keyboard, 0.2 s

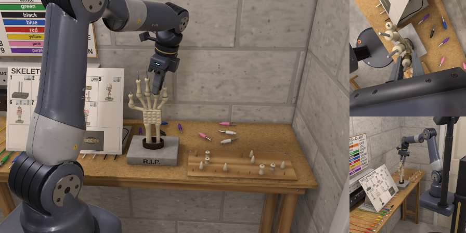R -59 418 902, -24 97 9, 32 -1 95, 20. Base. Camera 674, 0 50 87, 100 1 0

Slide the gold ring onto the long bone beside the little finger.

> x20
